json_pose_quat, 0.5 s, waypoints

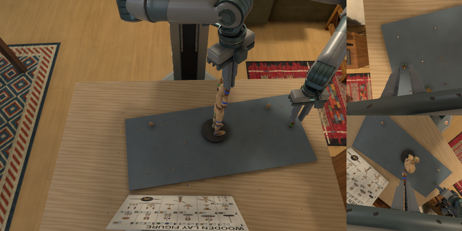R 656 127 428, 10 8 -99, -63 78 0, 5. L 596 459 91, 13 1 -99, 10 -100 0, 26. Base. Camera 1128 7 1089, -48 -6 -88, -3 100 -6
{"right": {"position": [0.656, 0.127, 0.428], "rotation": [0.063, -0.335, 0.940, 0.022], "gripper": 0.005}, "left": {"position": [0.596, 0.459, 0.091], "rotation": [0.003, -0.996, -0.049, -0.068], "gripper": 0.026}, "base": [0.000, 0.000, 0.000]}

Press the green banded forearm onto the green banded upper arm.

{"right": {"position": [0.656, 0.127, 0.412], "gripper": 0.000}, "left": {"position": [0.596, 0.459, 0.071]}, "base": [0.000, -0.001, 0.000]}
